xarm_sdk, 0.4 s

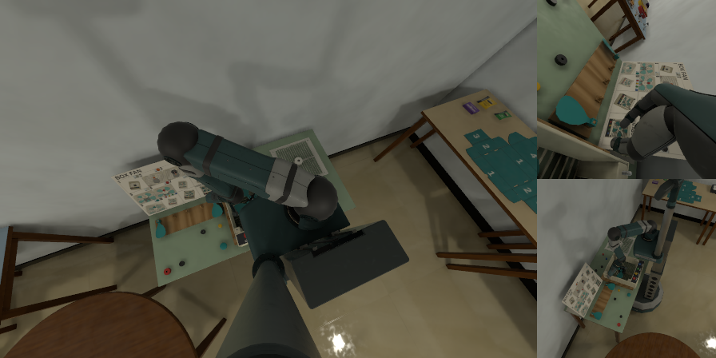R 318 305 891, 32 -6 -95, 31 95 4, 9, tips 16 29 123, 16 63 125, 6 43 73. Base. Camera -8 152 1791, 34 -13 -93, -37 -93 0
arm.set_servo_cartesian([318.5, 305.2, 891.2, 177.3, 18.6, 161.1])
arm.set_gripper_position(76)
arm.move_thumb(15.6, 29.4, 123.5)
arm.move_index(16.0, 62.7, 124.7)
arm.move_middle(6.3, 43.2, 73.1)
base.move(0.0, 0.0, 0.0)

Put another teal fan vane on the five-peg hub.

arm.set_servo_cartesian([335.4, 340.7, 855.8, 179.1, 29.2, 174.6])
arm.set_gripper_position(117)
arm.move_thumb(15.6, 26.8, 124.1)
arm.move_index(15.2, 66.8, 125.1)
arm.move_middle(6.4, 43.2, 74.2)
base.move(-0.1, 0.0, 0.0)
